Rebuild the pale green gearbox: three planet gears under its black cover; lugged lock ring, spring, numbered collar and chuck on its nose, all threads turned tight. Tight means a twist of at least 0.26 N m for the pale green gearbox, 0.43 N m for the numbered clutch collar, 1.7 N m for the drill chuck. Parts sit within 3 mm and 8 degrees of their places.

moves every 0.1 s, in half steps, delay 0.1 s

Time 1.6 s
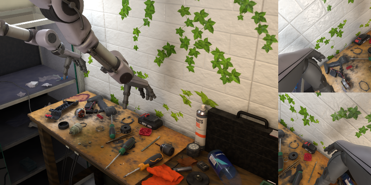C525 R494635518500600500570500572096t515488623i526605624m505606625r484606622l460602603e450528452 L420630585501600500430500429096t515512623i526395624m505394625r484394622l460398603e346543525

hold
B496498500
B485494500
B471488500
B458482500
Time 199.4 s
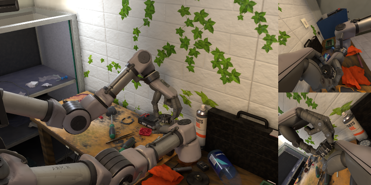C525 R511652496416515552554515583003t528565599i526608622m505557621r489554622l460602603e482621395 L522638492495598482410504543044t514482624i523424625m505424625r488459557l473461552e444623467

L498498501495566486500
L497500500498538491500r500498499l500499500
L500500500499512498500
L499500498500502500500
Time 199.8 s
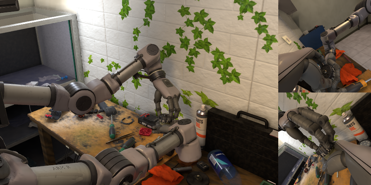C525 R511651496416515552554515583003t528565599i526608622m505557621r489554622l460602603e482621395 L522638493496598480435512575044t514482624i523424625m505424625r488457556l472460551e448609474

hold
hold
Lt504466490i499517496m500517495
L501500502t501488498i500506499m500506499
Lt500501500i500499500m500499500
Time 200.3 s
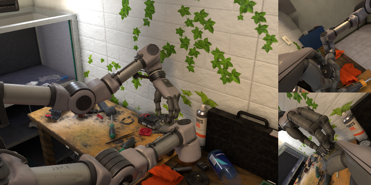C525 R511651496416515552554515583003t528565599i526608622m505557621r489554622l460602603e482621395 L522638492496598481435512575044t514483624i523424625m505424625r488457556l472460551e448608474

L500500500501496502500
L500500500501488504500i500499500m500499500
L500500500501476504500t500499500i500499500m500499500
L500500500502444511500t501501500i500497500m500497500
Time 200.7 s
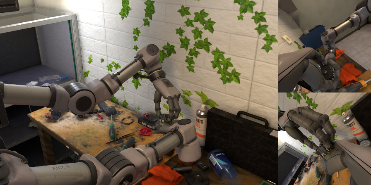C525 R511651496416515552554515583003t528565599i526608622m505557621r489554622l460602603e482620395 L522638493496598481432511573048t514486625i523423625m505422625r488457556l472460551e448610474

L502500499505410517500t501506499i501493500m500493500r500501503l500501502
L500502497504396520500t501507500i501492500m500493500r500501505l501502505
L502500499504392520500t501503500i500496500m500497500r500501505l501502506
L503500500504394520500i500500501r500501505l500501505
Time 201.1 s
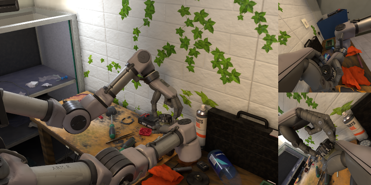C525 R511652496416515552554515583003t528565599i526608622m505557621r489554622l460602603e482620395 L522638492496598481403500524060t514490624i524416625m505416625r488458558l473461553e444624465

L503500500506392522500t500498500i500502500m500502500r500501504l500500503
L503500500506394522500i500502500m500502500r500502504l500500502
L503498500506396522500t500499500
L503500500507396523500r500501502
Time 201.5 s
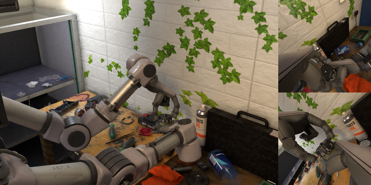C525 R511652496416515552554515583003t528565599i526608622m505557621r489554622l460602603e482620395 L522638493497598480416486447059t515490624i524417625m505416625r489459564l473462559e448628449

L503500500507396523500
L503500500507396523500
L503498500506396522500
L501498502506410519500
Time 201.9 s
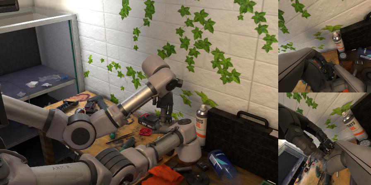C525 R511652496416515552554515583003t528565599i526608622m505557621r489554622l460602603e482620395 L523639493496598480481480404058t515490624i524417625m505417625r489460566l473462559e455619442

L500498503505430514500
L500498503502462509500
L500500500500488503500
hold
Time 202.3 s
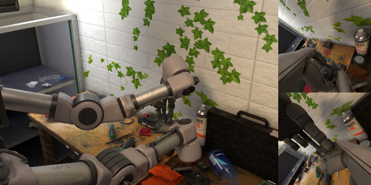C525 R511651496416515552554515583003t528565599i526608622m505557621r489554622l460602603e482620395 L523638493496598481533483407058t515490624i524417625m505417625r489460566l473462559e460605446

L500500500
hold
hold
hold
hold
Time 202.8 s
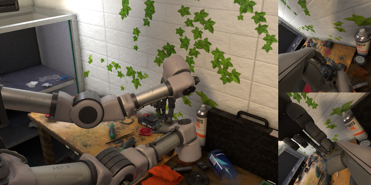C525 R511651496416515552554515583003t528565599i526608622m505557621r489554622l460602603e482620395 L523638493496598481533483407058t515490624i524417625m505417625r489460566l473462559e460605446

hold
Lt500496500i500503500m500504500
Lt500495500i500505500m500505500
L500500500500502500500t500495500m500505500
L500500500499506498500t500496500i500505500m500505500
L500500500500516497500t500496500i500505500m500505500
